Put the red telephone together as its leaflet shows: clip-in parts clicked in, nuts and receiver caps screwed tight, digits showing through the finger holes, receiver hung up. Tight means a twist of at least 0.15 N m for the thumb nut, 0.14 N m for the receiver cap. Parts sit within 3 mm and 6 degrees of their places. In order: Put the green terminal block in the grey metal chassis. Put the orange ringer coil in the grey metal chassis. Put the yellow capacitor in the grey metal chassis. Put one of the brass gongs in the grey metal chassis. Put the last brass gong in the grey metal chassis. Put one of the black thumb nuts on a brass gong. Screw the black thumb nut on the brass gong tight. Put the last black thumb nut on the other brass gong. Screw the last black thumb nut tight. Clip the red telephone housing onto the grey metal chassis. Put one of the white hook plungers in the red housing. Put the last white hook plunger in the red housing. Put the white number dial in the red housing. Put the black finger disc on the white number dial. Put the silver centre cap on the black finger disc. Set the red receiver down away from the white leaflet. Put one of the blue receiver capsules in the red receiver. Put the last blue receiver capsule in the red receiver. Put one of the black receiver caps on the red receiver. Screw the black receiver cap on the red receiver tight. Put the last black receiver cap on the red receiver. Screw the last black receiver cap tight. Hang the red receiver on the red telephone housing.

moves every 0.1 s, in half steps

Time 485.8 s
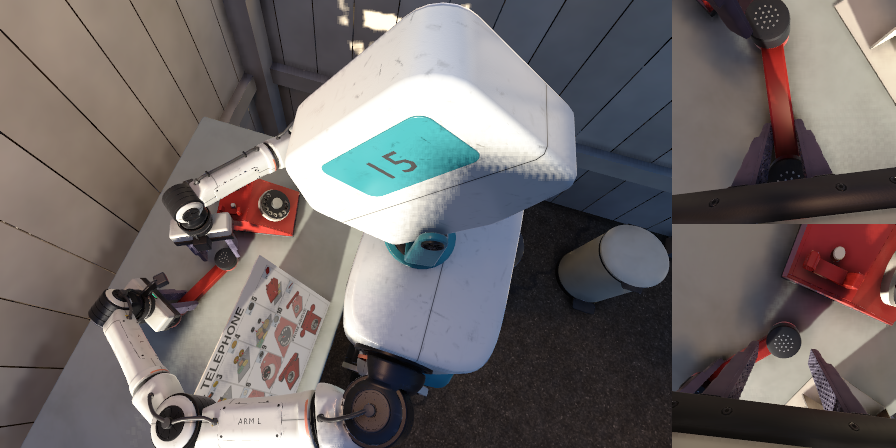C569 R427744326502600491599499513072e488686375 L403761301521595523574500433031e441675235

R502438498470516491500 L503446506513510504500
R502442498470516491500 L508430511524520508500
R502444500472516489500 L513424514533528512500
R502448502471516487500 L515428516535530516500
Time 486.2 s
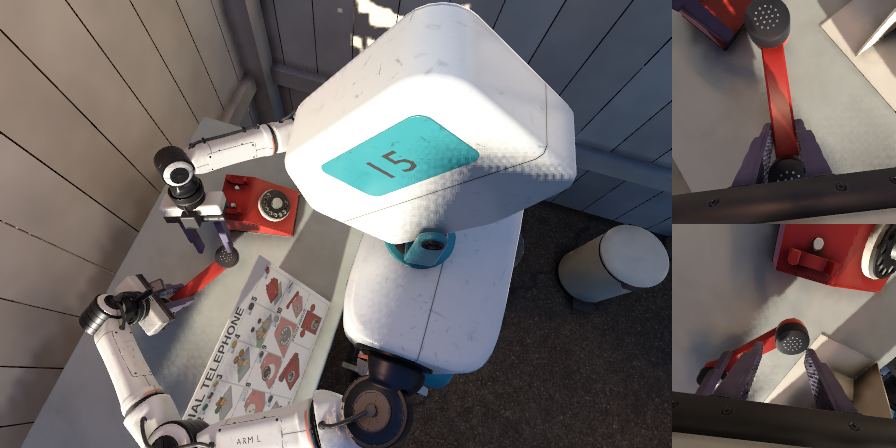C569 R427729326506594465600493499060e489685380 L405748303519592535563516424031e442671224

R501448504471516487500 L515434518535530516500
R501450506471516487500 L515440518536528518500
R501452506471514485500e505494517 L515444516536526520500
R501452508471514485500 L515444516536526522500
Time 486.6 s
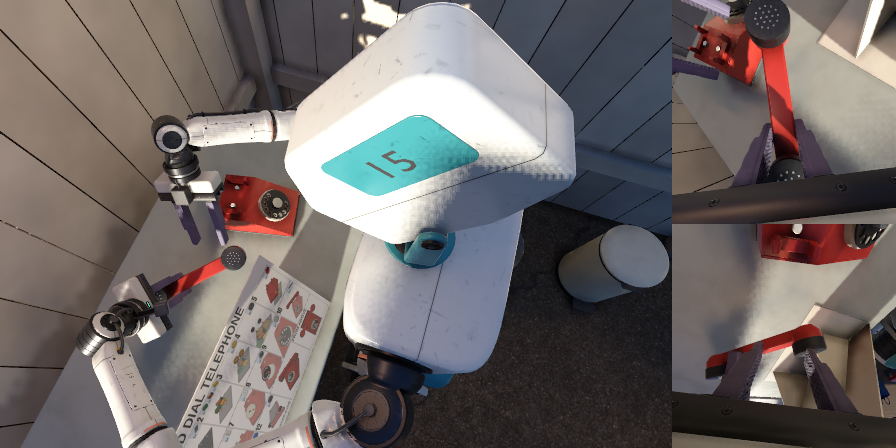C569 R428718327511583445598481491060e490684384 L408734306516582555541545421031e445671212

R500450510473514485500 L515446516534526522500
R502452512473512483500 L515446516533524525500
R500452514472512481500 L515448514535524526500
R499452516472512481500 L515446514536522528500
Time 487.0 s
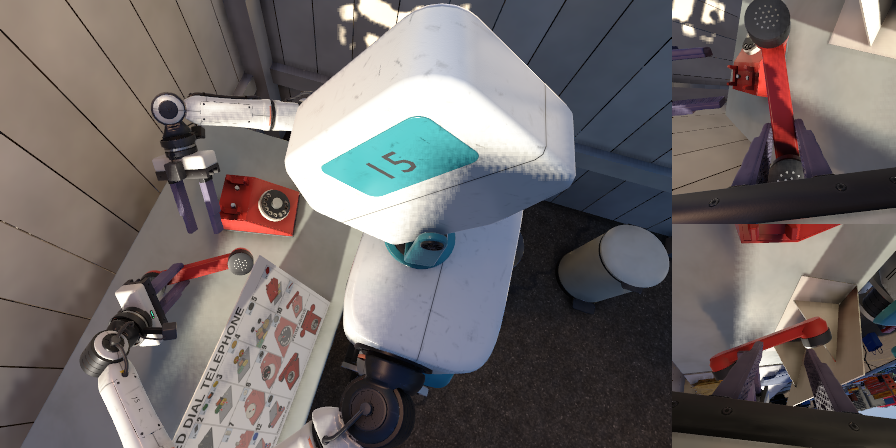C569 R428707330514567427593466486060e490683386 L411722310513569572515570430031e450673203

R499452518473510483500 L515448514534520529500
R502450522472510481500 L515446514532518531500
R500448524472510481500 L515446514532518531500
R499446527472508479500 L515446514532516533500
